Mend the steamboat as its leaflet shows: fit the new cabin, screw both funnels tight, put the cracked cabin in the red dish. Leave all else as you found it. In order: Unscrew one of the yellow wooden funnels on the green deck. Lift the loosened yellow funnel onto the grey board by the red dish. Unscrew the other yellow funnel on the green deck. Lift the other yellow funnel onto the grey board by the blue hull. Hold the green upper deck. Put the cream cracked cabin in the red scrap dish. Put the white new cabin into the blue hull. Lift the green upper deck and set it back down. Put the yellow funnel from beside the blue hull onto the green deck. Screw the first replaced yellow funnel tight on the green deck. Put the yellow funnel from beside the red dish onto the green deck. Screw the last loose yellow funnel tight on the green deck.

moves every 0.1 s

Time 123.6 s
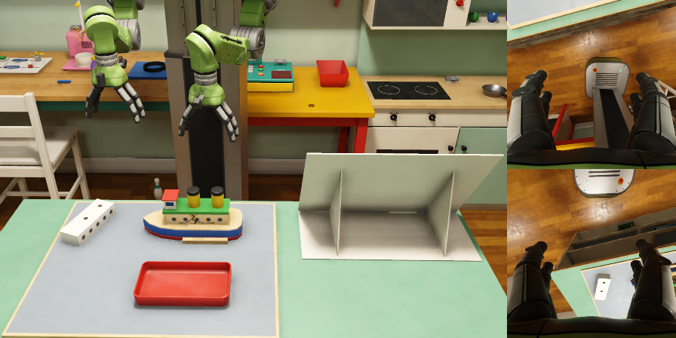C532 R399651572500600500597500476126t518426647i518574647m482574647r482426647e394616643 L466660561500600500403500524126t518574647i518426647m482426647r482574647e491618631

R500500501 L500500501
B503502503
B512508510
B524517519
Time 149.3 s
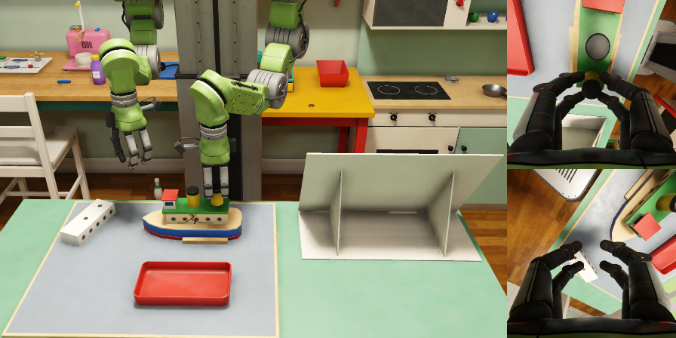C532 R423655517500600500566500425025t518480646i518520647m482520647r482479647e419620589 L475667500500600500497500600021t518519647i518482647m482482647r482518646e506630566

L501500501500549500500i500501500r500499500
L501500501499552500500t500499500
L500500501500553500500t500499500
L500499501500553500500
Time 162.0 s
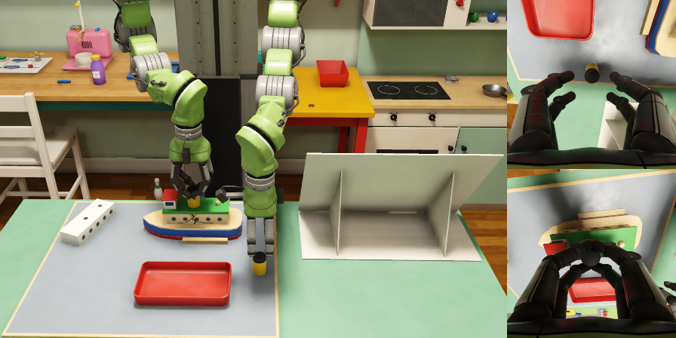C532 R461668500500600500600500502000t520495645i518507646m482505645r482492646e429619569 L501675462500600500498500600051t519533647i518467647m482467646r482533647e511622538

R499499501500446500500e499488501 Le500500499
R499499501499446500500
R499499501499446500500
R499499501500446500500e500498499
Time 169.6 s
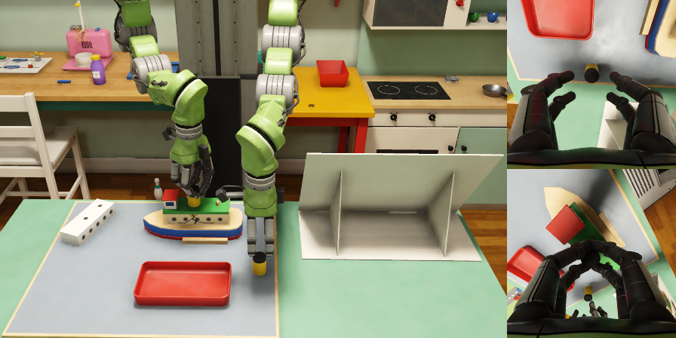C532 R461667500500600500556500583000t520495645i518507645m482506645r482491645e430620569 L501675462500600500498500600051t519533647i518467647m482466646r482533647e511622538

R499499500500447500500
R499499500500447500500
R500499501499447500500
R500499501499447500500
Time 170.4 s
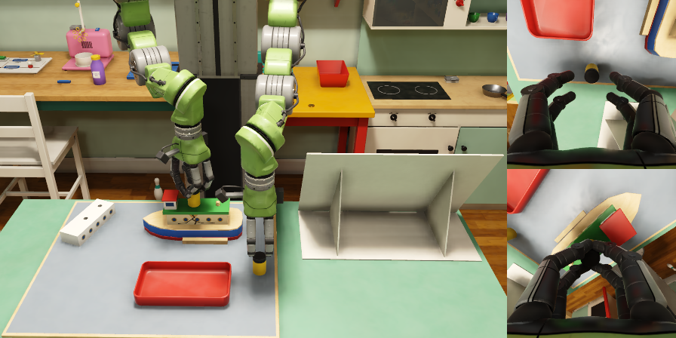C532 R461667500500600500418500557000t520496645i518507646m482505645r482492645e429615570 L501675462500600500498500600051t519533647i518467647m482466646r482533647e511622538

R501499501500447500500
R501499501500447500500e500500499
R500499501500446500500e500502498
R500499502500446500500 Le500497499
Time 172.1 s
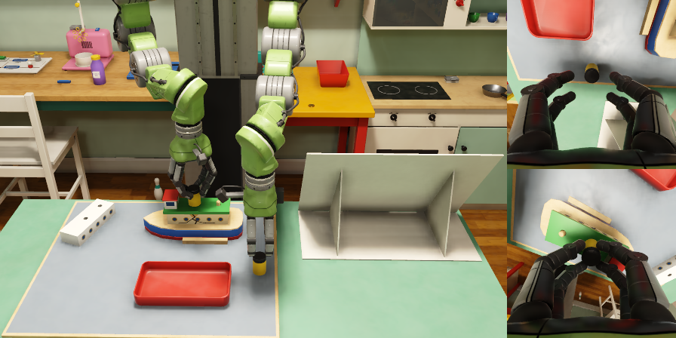C532 R461667500500600500408499461017t519483647i518516646m482516647r482484647e429616570 L501675462500600500498500600051t519533647i518467647m482466646r482533647e511622538

R500500501500549499500t499500500i500501500m500502500r500499500
R500500501500553500500m500499500
R499500501500553500500
R500500501500553500500i500499500
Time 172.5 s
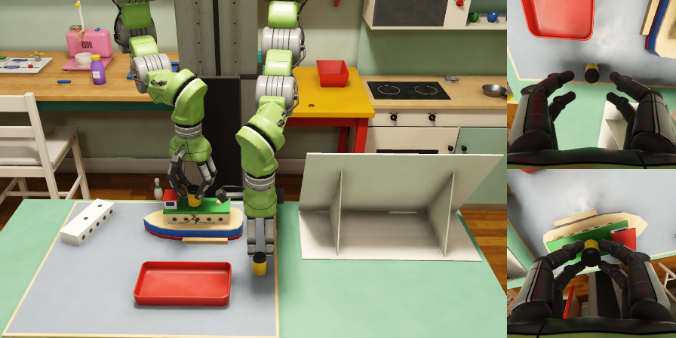C532 R461667500500600500406500533019t518483647i518518646m482518647r482482647e429620569 L501675462500600500498500600051t519533647i518467647m482466646r482533647e511622538

R500500501500553500500
R500500501500553500500
R500499501500553500500
R500499501500553500500
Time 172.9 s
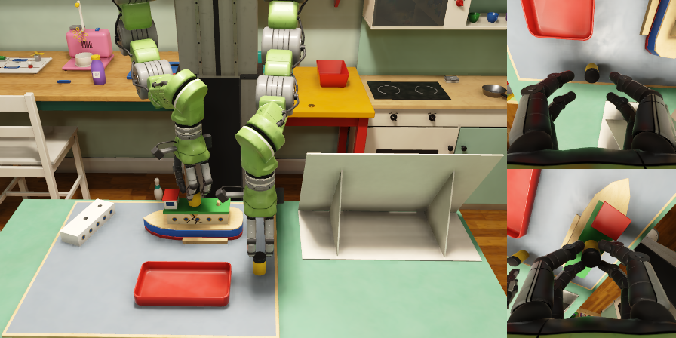C532 R461667500500600500456500590018t518483647i518517646m482517647r482482647e430624568 L501675462500600500498500600051t519533647i518467647m482466646r482533647e511622538

R500499501500553500500
R500500501500553500500
R500500500500553500500e501504498
R500500501500553500500
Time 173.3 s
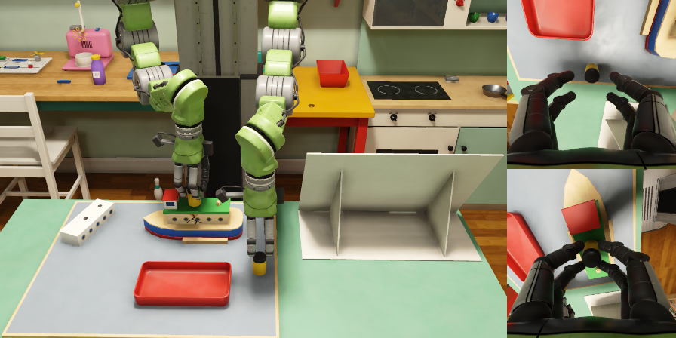C532 R461667500500600500532500595018t518483647i518517646m482517647r482483647e430627567 L501675462500600500498500600051t519533647i518467647m482466646r482533647e511622538

R500500501500553499500e500502499
R500500501500553500500e500500499
R499500501500553500500
R500499501500553500500e500500499 Le500500499
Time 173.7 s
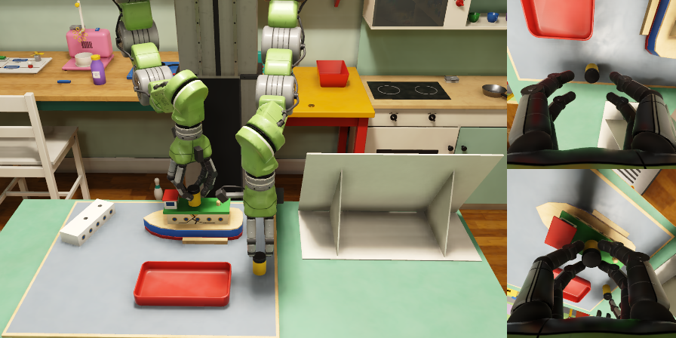C532 R461667500500600500589500545018t518483647i518517646m482517647r482483647e430628567 L501675462500600500498500600051t519533647i518467647m482466646r482533647e511622538

R500499501500553500500e500499498
R500500501500553500500e500500498
R500500501499553500500e500501498
R500499501499553500500e500500499
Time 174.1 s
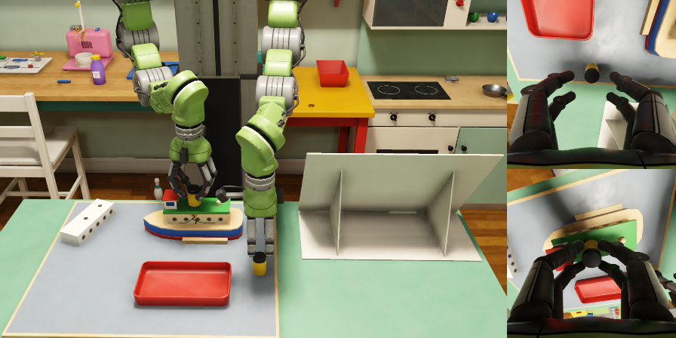C532 R461668500500600500595500469018t518483647i518517646m482517647r482483647e431628567 L501675462500600500498500600051t519533647i518467647m482466646r482533647e511622538

R500499501500553499500e500499499
R500499501500553499500e500499499
R500500501500550500500
R500500501500532500500
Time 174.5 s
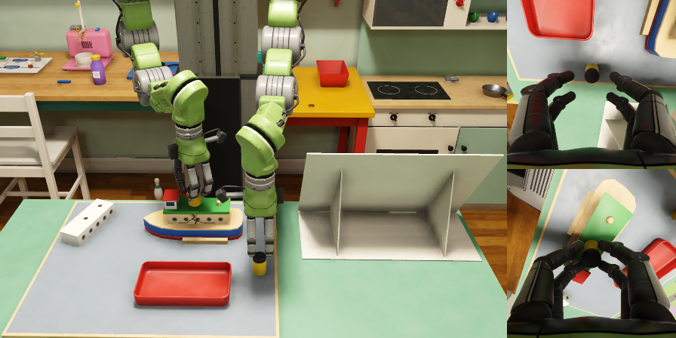C532 R462668500500600500548500412018t518483647i518517646m482517647r482483647e431628567 L501675462500600500498500600051t519533647i518467647m482466646r482533647e511622538

hold
hold
hold
Rt500506500i500495500m500494500r500505500
hold
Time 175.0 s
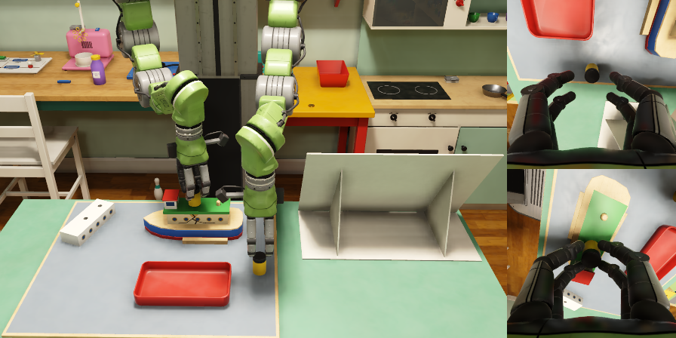C532 R462668500500600500539500408016t518484647i518516647m482516647r482483647e431629567 L501675462500600500498500600051t519533647i518467647m482466646r482533647e511622538

Rt500506500i500495500m500494500r500505500
R500499501500499500500t500506500i500495500m500494500r500505500
Rt500501500i500495500m500499500r500505500
R500500501500498500500i500495500r500500499
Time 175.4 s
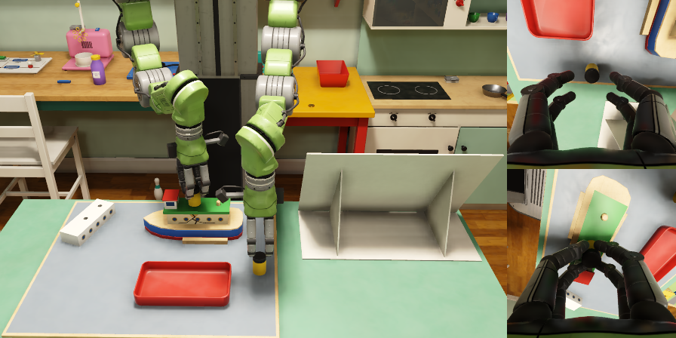C532 R462667500500600500540500408005t518490648i518511647m482512648r482488647e431629567 L501675462500600500498500600051t519533647i518467647m482466646r482533647e511622538

Rt500505498i500496498m500493497r500506498
R499500501499496500500t500511495i500489494m500484493r500514494
R499499501499488500500t500516492i500482490m500478489r500522490e499495501 Le500500499
R500499501500477500500t500515493i500481490m500477489r500522489
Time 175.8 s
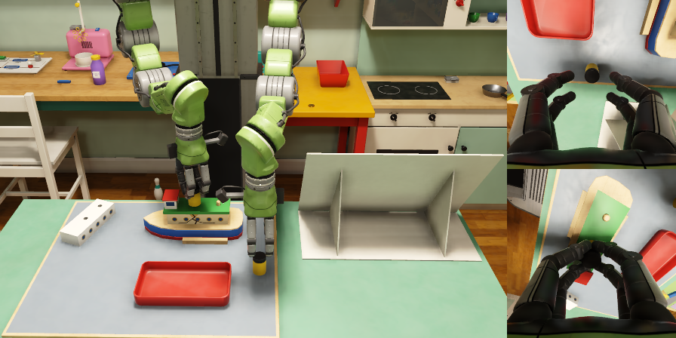C532 R462668500500600500548500412000t519494645i518508645m482508646r482491646e430628567 L501675462500600500498500600051t519533647i518467647m482466646r482533647e511622538

R500498501500463500500
R500498502500452500500
R500498502500446500500
R499498502500445500500
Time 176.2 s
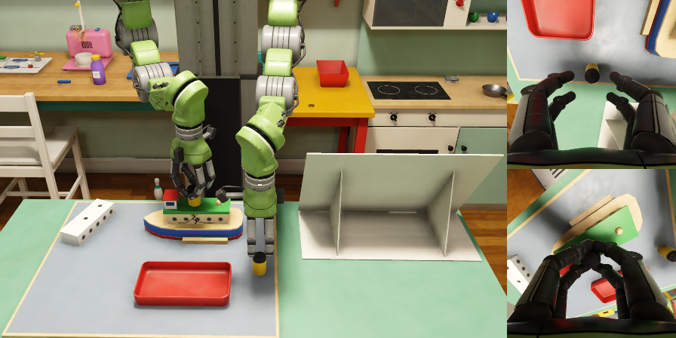C532 R462668500500600500591500458000t520496645i518508645m482505645r482492645e430625568 L501675462500600500498500600051t519533647i518467647m482466646r482533647e511622538

R499498501500445500500
R499498501500445500500
R499498501500446500500
R499498501499446500500
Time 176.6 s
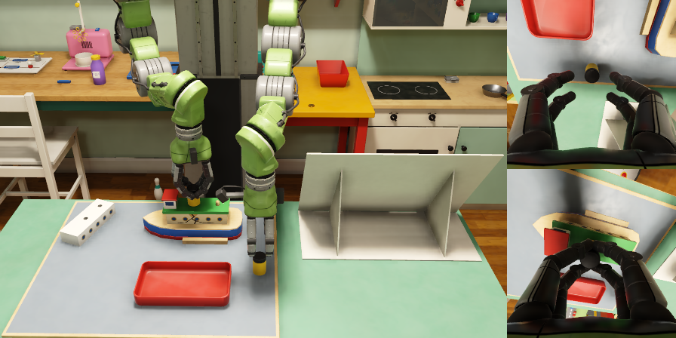C532 R462668500500600500593500536000t521496645i518508645m482504645r482492645e430622569 L501675462500600500498500600051t519533647i518467647m482466646r482533647e511622538

R499498501499445500500
R500498501500445500500
R500498500500445500500
R500498500499446500500
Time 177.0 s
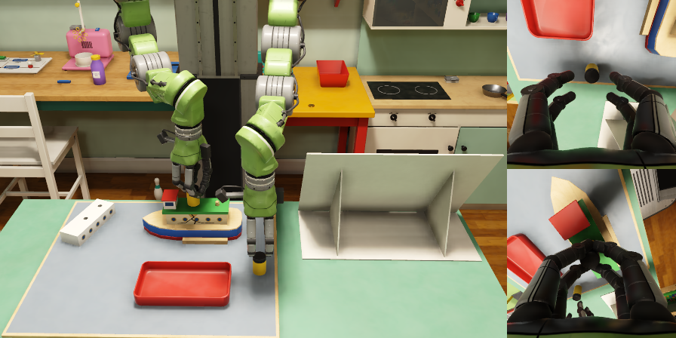C532 R461668500500600500539500592000t521497645i518508645m482504645r482492645e429618569 L501675462500600500498500600051t519533647i518467647m482466646r482533647e511622538

R500498501499445500500
R500498501500445500500
R500498501500445500500e500497499
R500498501499445500500
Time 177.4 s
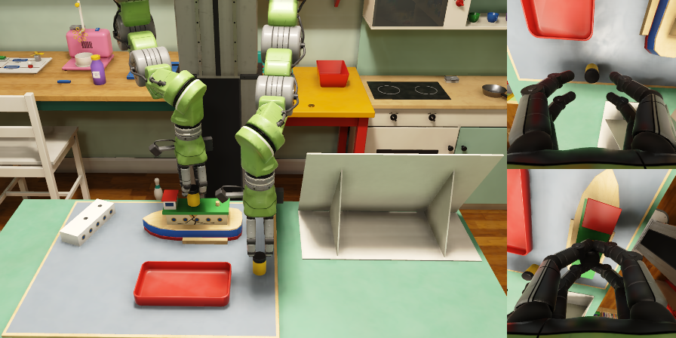C532 R461668500500600500461500592000t521497645i518508645m482504645r482492645e429615570 L501675462500600500498500600051t519533647i518467647m482466646r482533647e511623538

R501498501499445500500e500499500
R501498501500445500500i500481490
R500498501500445500500e501501498 Le500496499
R500498501500446500500
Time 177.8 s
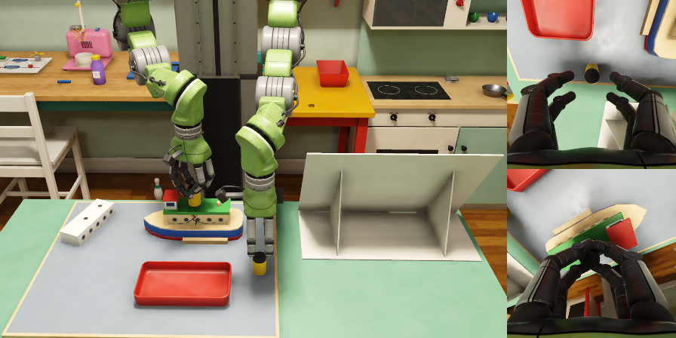C532 R461667500500600500407500536000t521497645i518508645m482504645r482492645e429615570 L501675462500600500498500600051t519533647i518467647m482466646r482533647e511622538

R500498501500446500500e500500499
R500498502500445500500e501501499
R500498502500445500500
R500498502500449500500
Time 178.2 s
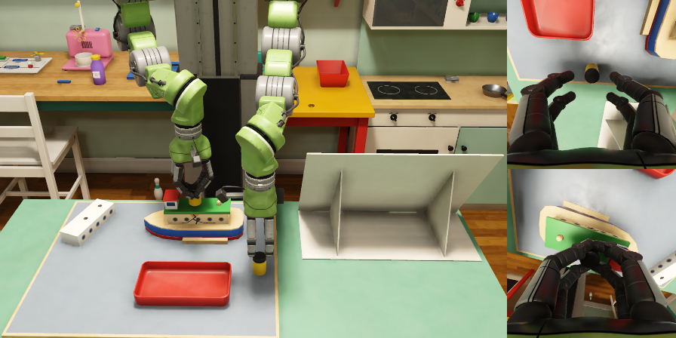C532 R461667500500600500409500458000t521497645i518508645m482504645r482492645e429615570 L501675462500600500498500600051t519533647i518467647m482466646r482533647e511622538

R500498502500468500500
R500498502500488500500
hold
R500498501500500500500
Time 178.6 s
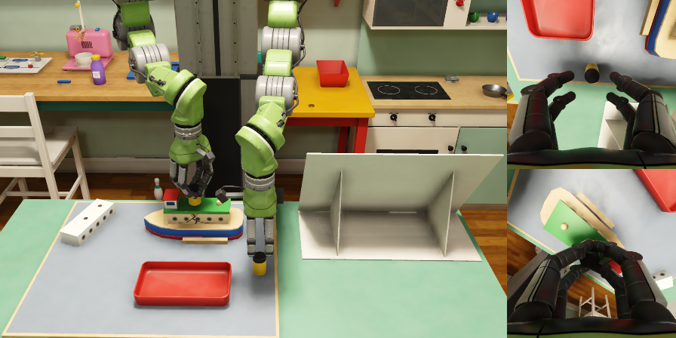C532 R461667500500600500425500434000t521497645i518508645m482504645r482492645e429613570 L501675462500600500498500600051t519533647i518467647m482466646r482533647e511622538

Ri500481491
R500498501500501500500t498505497i500487494m500490494r500513494
R500498501500503500500t499495500i500500499m500503499r500500499
R500498501500508500500t499487501i500508501m500512501r500492501
R500498502500514500500t499487502i500510501m500513502r500490501
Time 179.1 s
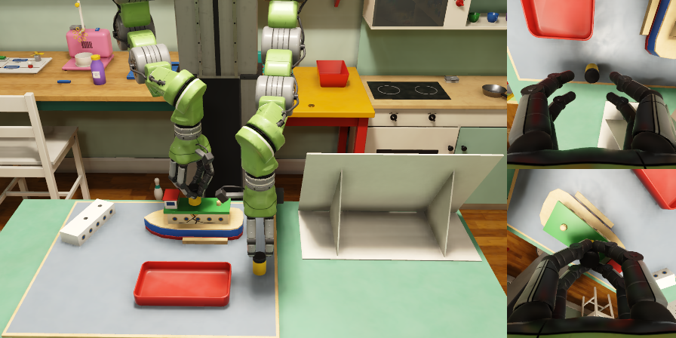C532 R461667500500600500421500438001t521492645i518509645m482508645r482491645e429613570 L501675462500600500498500600051t519533647i518467647m482466646r482533647e511622538

R501499502500523500500t497488502i500510501m500512502r500490501
R500500501500532500500t498493501i500505501m500505501r500493501
R500500501500541500500t499499500i500501500m500501500r500499500
R500500501500549500500t500502500i500499500
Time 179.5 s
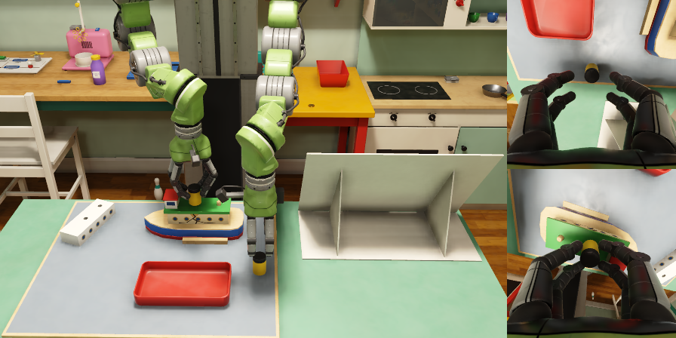C532 R461667500500600500402500478022t518480647i518518647m482518647r482481647e429616570 L501675462500600500498500600051t519533647i518467647m482466646r482533647e511622538

R500500501500552500500r500502500
R500500501500552500500
R499500502500552500500
R500500501500553500500
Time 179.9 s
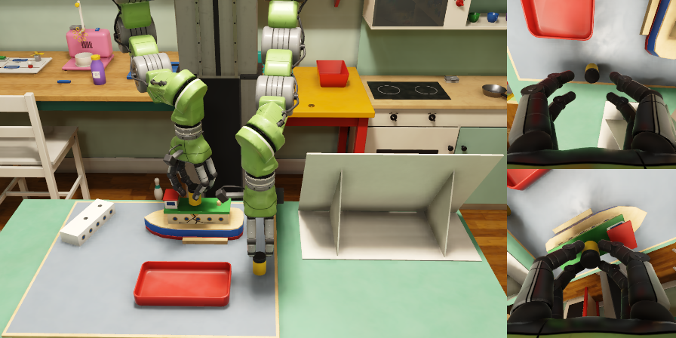C532 R461667500500600500414500552018t518483647i518517646m482518646r482483647e429620569 L501675462500600500498500600051t519533647i518467647m482466646r482533647e511622538

R500500501500553500500
R500500501500552500500
R500499501500552500500
R500499501500553500500
